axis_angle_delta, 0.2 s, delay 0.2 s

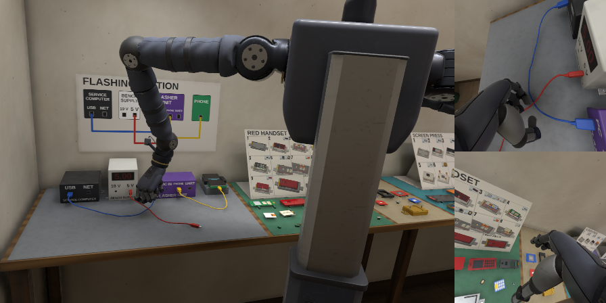R 492 -129 1115, 0 0 -100, 100 0 0, 96, tips 15 -12 123, 21 106 124, 4 106 125, -13 107 122, -28 104 102. L 207 555 848, 33 -12 -94, 78 -53 34, 13, tips 17 -27 106, 18 -66 108, 6 -43 74, -10 -40 66, -21 -39 60. Base. Camera -783 142 1341, 95 15 -27, 18 -98 8

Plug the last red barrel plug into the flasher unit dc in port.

right position: 0.0 0.0 0.0
left position: -1.0 -6.9 -1.4; rotation: -0.31 -0.22 0.92 40.5; gripper: 1.3; thumb: 0.0 0.0 0.0; index: 0.0 0.0 0.0; middle: 0.0 0.0 0.0; ring: 0.0 0.0 0.0; little: 0.1 0.0 -0.1
base: 0.0 0.0 0.0
